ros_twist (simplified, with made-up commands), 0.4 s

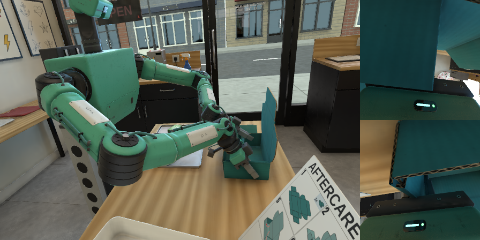R 699 -85 28, 56 7 -82, -11 99 0, 21. L 676 141 51, 82 8 -56, -10 100 0, 2. Base. Camera 699 -761 525, -34 86 -38, 94 32 -11

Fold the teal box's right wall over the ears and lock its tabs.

right_twist: {linear: {x: 0.000, y: -0.002, z: 0.000}, angular: {x: 0.00, y: 0.01, z: -0.02}}
right_gripper: {position: 0.000}
left_twist: {linear: {x: 0.000, y: 0.000, z: 0.000}, angular: {x: 0.00, y: 0.00, z: 0.00}}
left_gripper: {position: 0.000}
cmd_vel: {linear: {x: 0.000, y: 0.000}, angular: {z: 0.000}}
